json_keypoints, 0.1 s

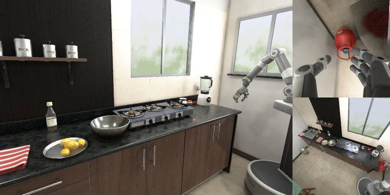R 252 -541 917, 5 -34 -94, 99 15 0, 60, tips 0 -43 176, 30 40 178, 0 40 178, -30 41 178. Base. Camera 1225 1495 1346, 10 -97 -21, -99 -10 1
{"arm": {"points": [246.0, -500.2, 1029.6, 212.8, -547.0, 916.9, 292.1, -535.1, 917.1], "thumb": [0.0, -43.2, 176.2], "index": [30.3, 40.1, 178.1], "middle": [0.0, 40.3, 178.2], "ring": [-30.3, 40.5, 178.1]}, "base": [0.0, 0.0, 0.000]}

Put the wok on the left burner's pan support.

{"arm": {"points": [246.1, -500.3, 1048.5, 212.9, -547.1, 935.7, 292.0, -535.3, 935.9], "thumb": [0.0, -43.3, 176.1], "index": [30.3, 40.2, 178.0], "middle": [0.0, 40.1, 178.2], "ring": [-30.3, 40.6, 178.0]}}
